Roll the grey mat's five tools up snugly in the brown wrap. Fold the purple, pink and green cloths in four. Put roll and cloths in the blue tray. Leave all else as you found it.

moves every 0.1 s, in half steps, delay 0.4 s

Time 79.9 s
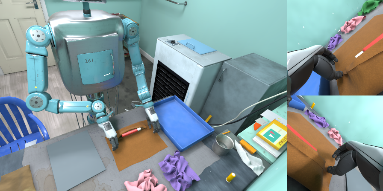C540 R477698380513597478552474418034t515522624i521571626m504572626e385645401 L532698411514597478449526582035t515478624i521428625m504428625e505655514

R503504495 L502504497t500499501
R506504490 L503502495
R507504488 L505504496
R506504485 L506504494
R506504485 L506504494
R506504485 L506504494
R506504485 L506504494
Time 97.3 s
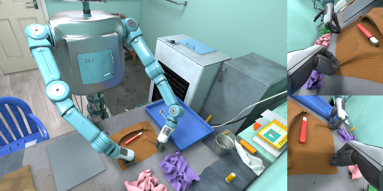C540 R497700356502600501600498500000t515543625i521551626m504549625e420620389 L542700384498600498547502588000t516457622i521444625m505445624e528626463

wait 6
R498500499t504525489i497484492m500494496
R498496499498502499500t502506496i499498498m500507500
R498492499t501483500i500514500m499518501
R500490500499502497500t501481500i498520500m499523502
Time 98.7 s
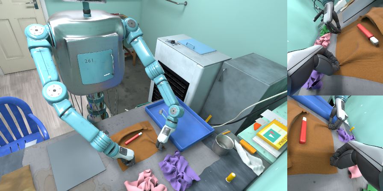C540 R496699356502600500600498499003t515539624i522557625m503558625e417620387 L542700384498600498547502588000t516457622i521444625m505445624e528626463

Li499516493
R498500499500502500500
R498500499
R498500499500502500500
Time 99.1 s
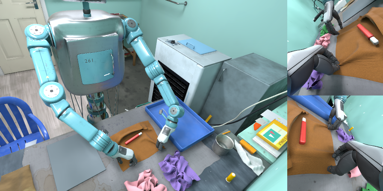C540 R496698356503600500600497498033t515523624i521571626m504571625e415620385 L542700384498600498547502588000t516456622i521443625m505445624e529626463

R498500499
R498500499500502500500
hold
hold
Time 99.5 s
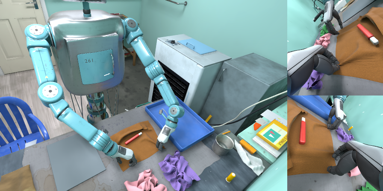C540 R495698356503600500600497496034t515522625i521571626m504572625e413619385 L542700384498600498547502588000t516456622i521443625m505445624e529626463

hold
R500504500
R500508500499500502500
R501508503496500503500
R500508500
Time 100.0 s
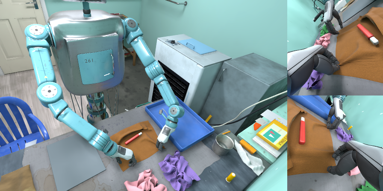C540 R495698356503600499600497495034t515522625i521571626m504572625e413619384 L542700384498600498547502588000t516456622i521443625m505445624e529626464

R501508498497500501500
R500508500497500501500
L501502498
Rt499501500
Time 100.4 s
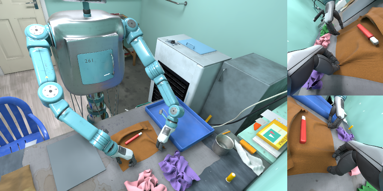C540 R495700356502600498600498495034t515522625i521571626m504572625e413620385 L542700384498600498547502588000t516456622i521443625m505445624e529626464

hold
R500508500500500500500
hold
Rt499502500
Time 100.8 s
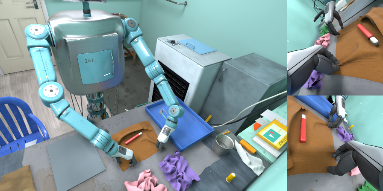C540 R495700356502600497600498495035t516522624i521571626m504572625e414619385 L542700384498600498547502588000t516456622i521443625m505445624e528626463

Rt499504500i500498500m500498500
Rt500509499i500494499
Rt501518496i500488498m500495499
Rt501524493i499486496m500493498
Rt499497501i500502501m500499501
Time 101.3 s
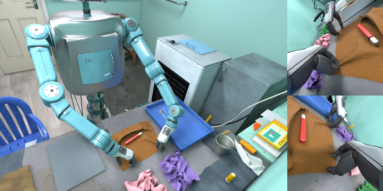C540 R495700356501600497600499495035t516521625i521571626m504572625e414619385 L542700384498600498547502588000t516456622i521443625m505445624e528626463

Rt499490503i500508502m500501501
Rm500503502
Rt500490502i501505501
R496506500t500497501i500499500m501500500
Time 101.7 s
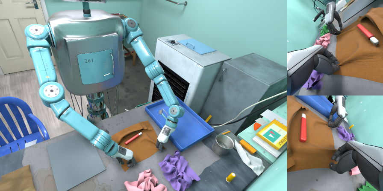C540 R495701356501600497600499495008t516539621i521558623m504566624e414620385 L542700384498600498547502588000t516456622i521443625m505445624e528626463

Rt500503499i500495499m500498499
Rt501508498i500493498m500496499
Ri500494498
hold
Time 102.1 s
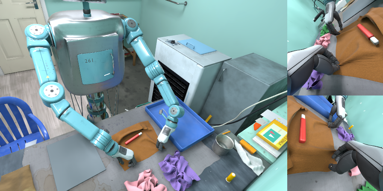C540 R496700356502600497600498495021t515531623i521567625m504568625e414620385 L542700384498600498547502588000t516456622i521443625m505445624e528626463

Rt500506498i500497499m500498499
Rt501512496i499492498m500495499
Rt501511496
Rm500496499
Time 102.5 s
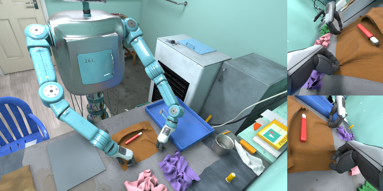C540 R495700356502600497600498495010t516537622i521560623m504564624e414620385 L542700384498600498547502588000t516456622i521443625m505445624e528626463

Rt499485505i501508503m500503502
Ri501509503m500505503
Ri501510503m500505503
Rt499491502i501508502m500504502
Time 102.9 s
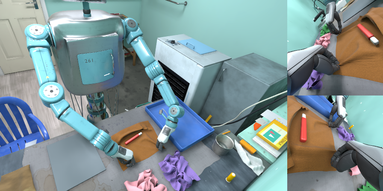C540 R495701356502600497600498495000t516545619i520555623m504560623e414620385 L542700384498600498547502588000t516456622i521443625m505445624e528626463

Rt499491502i501506502m500504502
R498504499t499488501i501509501m500507501 L500500500
R500500500502500501500t499481501i500516501m500514501
R500494500503500499500t499474500i500522500m500521500 L500498500
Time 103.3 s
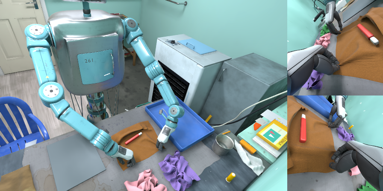C540 R495700356502600497600498495012t516536623i521562625m504562625e414620385 L542700384498600498547502588000t516456622i521443625m505445624e528626463

R502490501t500471498i500526498m500525498 L500494500i499517493
R503486499503500499500t500477498m500518498 L499494502
R503486499504500497500t500493500i500505500m500506500 L497494501
R501488498t500503501i499497501m500499500 Lt503481491
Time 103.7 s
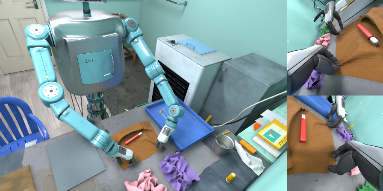C540 R495700356502600497600498495035t515522624i522573626m504572626e414620385 L542700384498600498547502588000t516456622i521443625m505445624e529626464

Rt500506501 L500498500
Rm500498500
Ri500499500
L500500500
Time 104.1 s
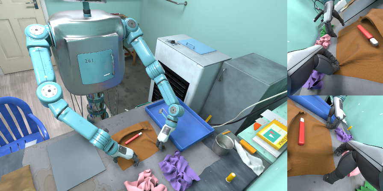C540 R496697356503600499600497495080t515498623i522593624m504592625e413619384 L542699384498600498547502588000t515456622i520443625m505445624e529627465

L500498500
R500498500e499496490 Le509504505
Re492498482 Le516514512
R500498500e486502476 Le521526516
Re483508472 L501498498e523534520
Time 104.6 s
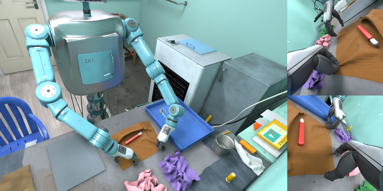C540 R496697356503600499600497495070t515504624i521589625m504589625e412618383 L542699384498600498547502588000t515456622i520443625m505445624e530627465

Re483508470 Le525538521
Re484510471 L500498500e526538519
Re486510472 Le525536516
Re487510474 L500500500e523534513
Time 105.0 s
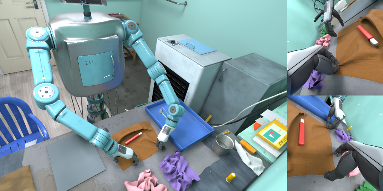C540 R496696356503600499600497495070t515504624i521589625m504589625e411618381 L542699384499600499547502588000t515456622i520443625m505445624e532629468

R500500500e489512478 Le520530509
R500502500e492510482 L500500500e517524507
Re495508488 Le511518504
L500502500
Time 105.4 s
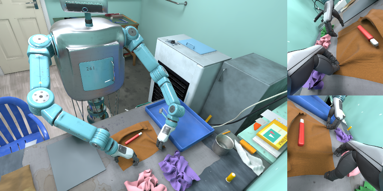C540 R496696356503600499600497495070t515504624i521589625m504589625e407620374 L542698384499600498547502588000t515456622i520443625m505445624e538637472

hold
hold
hold
hold
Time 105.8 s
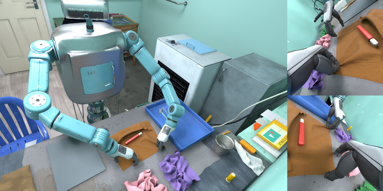C540 R496697356503600499600497495070t515504624i521589625m504589625e405622371 L542698384499600498547502588000t515456622i520443625m505445624e541643474

hold
R504502500500492500500 L500500500
R511502501500484500500
R515500502500476500500
R517500503500470500500
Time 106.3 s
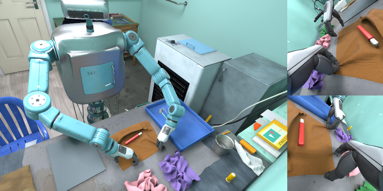C540 R496697356503600499600497495070t515504624i521589625m504589625e405622370 L542699384498600498547502588000t515456622i520443625m505445624e541643474

R514502503500466500500
R514502503500464500500
R510502503500466500500
R508502502500472500500
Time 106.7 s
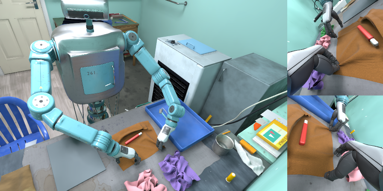C540 R498697356503600500600497505070t515504624i521589625m504589625e408625372 L542699384498600498547502588000t515456622i520443625m505445624e541643474

R503506502500480500500
R502508501499486502500
R500510500499490502500
R502510501500492500500e520502509
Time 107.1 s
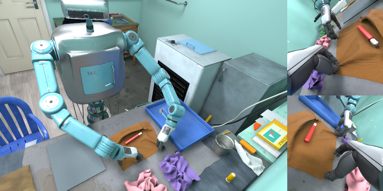C540 R500697357503600501595497532070t515504624i521589625m504589625e416628377 L542699384498600498547502588000t515456622i520443625m505445624e541643474

R502512501500494500500e517502510
R501510498499496502500e518502513
Re515500511
R500504500500498500500
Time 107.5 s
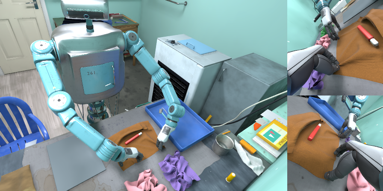C540 R501699357503600502591497541070t515504624i521589625m504589625e423628381 L542699384498600498547502588000t515456622i520443625m505445624e541643474

hold
hold
R497504498t500504500i500497500m500497500
Rt500511500i500494500
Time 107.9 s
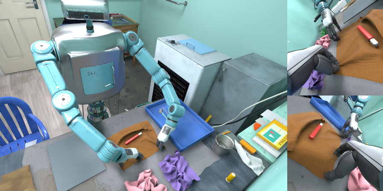C540 R501700357502600501590497544070t515504624i521589625m504589625e427629383 L542698384498600498547502588000t515456622i520443625m505445624e542643474

R497504498t500521500i500488500m500494500
R497504501t501531497i500482499m500490499
R497504501t501529496i500484498m500489499
Rt501523494i500485497m500487498
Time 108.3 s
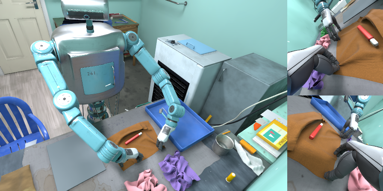C540 R501700357502600501590498544068t516505624i521587625m504588625e428628384 L542699384498600498547502588000t515456622i520443625m505445624e541643474

R497502498t500508498i500491498m500490499 Lm500506497
R495502497t500500501i500496500
Rt499493502i500503501m500498500
R497502498t499487503i500507502m500501501
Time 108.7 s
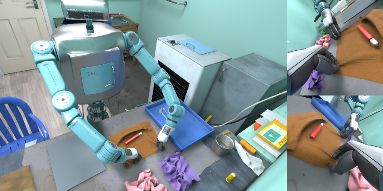C540 R500700357502600501590497544024t516534622i521569624m504577624e426629383 L542699384498600498547502588000t515456622i520443625m505445624e541643474

R497502498t499484503i500509502m500503501
R497502498t499490502i500505501m500499501
R497502498t500493502i500504501m500498501
R497504498t500498502i500499501m500498501
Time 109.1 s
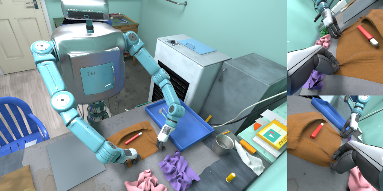C540 R500700357503600502590497544017t516535621i521564624m504571624e426629382 L542699384498600498547502588000t515456622i519443625m504445624e541643474

R495504497t500499501i500501501m500499500
Rt501510498i500493499m500496499
R495506497t502520494i500486496m500491497
R494506499t502525491i500482494m500490497
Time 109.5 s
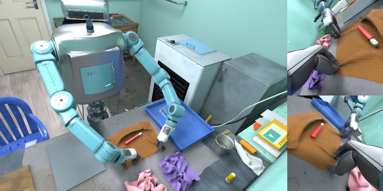C540 R500700357503600502590497544031t515525624i521571625m504572626e425629382 L542699384498600498547502588000t515456622i519443625m504445624e541643474

Rm500492498
R498500499t501510497i499494498m500495499
R498500499i499494499m500496500
R497500498t501507498i499493498m500497500
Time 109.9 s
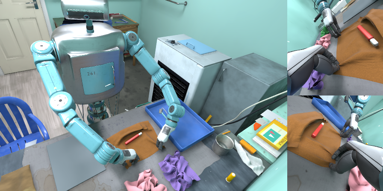C540 R498700356502600502590497544010t516539621i521560623m504566624e424629381 L542699384498600498547502588000t515456622i519443625m504445624e541643474

Rt501508497i500491498m500496500
R497500498t501509496i500490497m500496499
Rt502510496i500489496
R498500499t502511496i499489496m500497500
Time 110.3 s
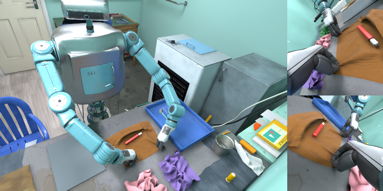C540 R498701356502600502590497544000t516548619i520557623m504559623e423629381 L542699384498600498547502588000t515456622i519443625m504445624e541643474

R498500499i499488496
hold
Rt502512495i499486495m500497499
hold
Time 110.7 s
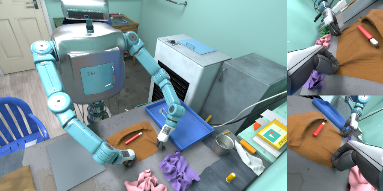C540 R497700356502600502590497544000t516548619i521556623m504556622e422629381 L542699384498600498547502588000t515456622i519443625m504445624e541643474

Rt503513494m500497499
Ri500486494m500497499
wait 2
R500492500498504499500t503513494m501497499 L499494502498500499500
R500482504497510498500 L498488503497500496500
R498474503496512495500 L497484505496500495500
R496474507496510495500i499485494 L497482505496500495500
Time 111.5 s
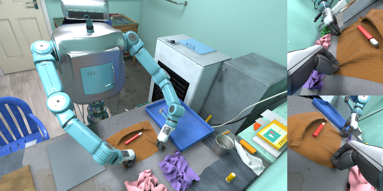C540 R497700355503600502590497544000t515549620i521555624m504554623e422629380 L542699384498600498547502588000t515456622i519443625m504445624e541643474

R495474509495508497500t503514494 L496480507496502495500
R496474511494508499500t500494504i499498501m499499502 L495476509496504495500
R494472510491508500500i499497501e471470479 L494474510496504495500
R493474512491508500500i499495500m500498501e472466480 L492474509496504495500
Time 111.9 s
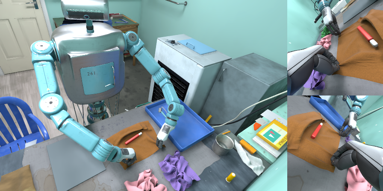C540 R497697356504600499592497539000t515549620i521555624m505554623e415629376 L542696384500600497547503588000t515456622i519443625m504445624e543644476

R492474514494506499500t501504499i499493498 L493474512496504495500
R492480514497504498500t501503499i499496498 L493480512495504497500
R496488507 L496488507
L497496501500500500500
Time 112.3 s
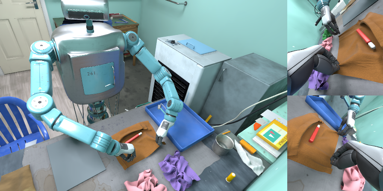C540 R496692358505600494594497534000t515545623i522555626m504553625e407624371 L541691386504600493549504587000t515456622i519443625m504445624e545643480

hold
hold
R504502497502496501500 L499506497501500503500
R508504493504494500500t500498500i500501500m500503500 L496512495503498504500
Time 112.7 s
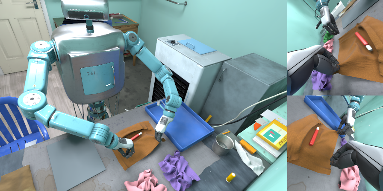C540 R495687360506599490595498530000t515544624i521553626m504552625e403620369 L539687388506599490551506586000t515456622i519443625m504445624e546643483

R509508492506492501500t500485501i500512501m499515501 L495516493504498505500
R508510493506492501500t500474501i501523500m500520500 L496516491504498505500
R508514493506492501500t500474501i500523500m500521500 L498514492504498505500
R508514493506492501500t500483499m500514499 L498514495
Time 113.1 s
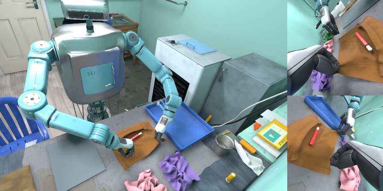C540 R495687360506599490595498531000t515544624i521553626m504552625e404620369 L539688388506599491551505586000t515456622i519443625m504445624e546642483

R507514492503492502500m500508500 L498512495503498502500
R506514494503492502500 L498512495
R506512497503494502500t500499500 L499510493502498501500
R504514497 L498510495
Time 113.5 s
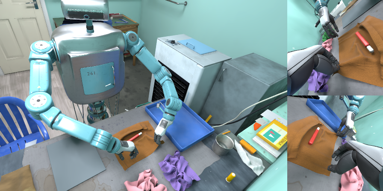C540 R497689358505600495593497537036t515522625i522573626m504571625e408624372 L538691386502600494549504587000t515456622i519443625m504445624e544643480

R504512497502496501500 L500508496502498501500
R504512497502496501500 L499508497
R505512496 L499506497
R502512497501498503500 L499506497503500499500
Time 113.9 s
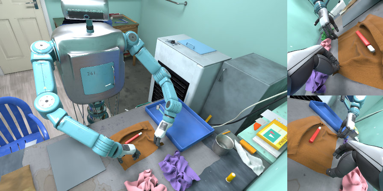C540 R498692357504600499591497542050t515514624i521579626m504579625e415626375 L538693385501600496548503588000t515456622i519443625m504445624e543644478

R502512497501496503500 L500506496
R504512497 L500506496
R503508499
L500500500500498500500
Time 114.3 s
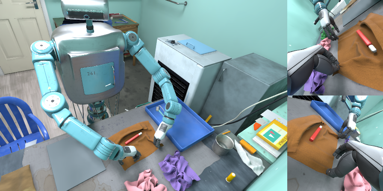C540 R499695357503600500590497544050t515514624i521579626m504579625e419627377 L538695384501600496547503588000t515456622i519443625m504445624e542644476

hold
R500500500502500501500
hold
hold
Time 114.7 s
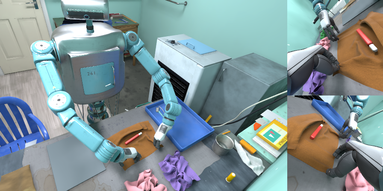C540 R499697356502600501589498545050t515514624i521579626m504579625e423628380 L538696384501600498547502588000t515456622i519443625m504445624e542644475

R500504500
R500510500
R500512500
R502510501503500499500
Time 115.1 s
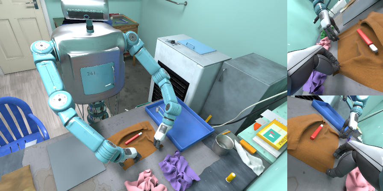C540 R499697356502600502589498545050t515514624i521579626m504579625e424628381 L538696384501600498547502588000t515456622i519443625m504445624e542644475

R502510501
R501510503
hold
hold
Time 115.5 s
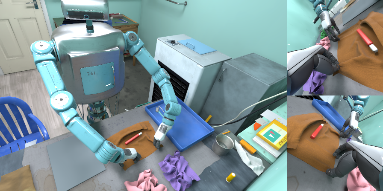C540 R499699356502600501589498545050t515514624i521579626m504579625e425628382 L538696384501600498547502588000t515456622i519443625m504445624e542644475

R500506500t501501500
hold
hold
Rt501504500i500498499m500498500
